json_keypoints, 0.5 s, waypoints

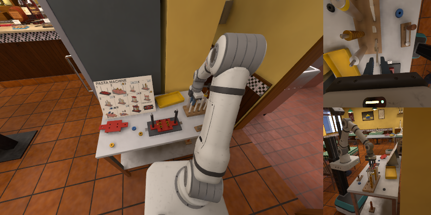R 551 -104 147, 0 0 -100, -99 -17 0, 19. Base. Camera 2 147 721, 66 -3 -75, -4 -100 0
{"arm": {"points": [551.2, -104.3, 267.5, 570.8, -100.8, 147.5, 532.1, -107.6, 147.4]}, "base": [0.0, 0.0, 0.000]}

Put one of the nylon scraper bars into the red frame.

{"arm": {"points": [551.5, -104.5, 267.1, 561.8, -102.7, 147.1, 541.7, -106.2, 147.0]}, "base": [-0.1, 0.0, 0.000]}
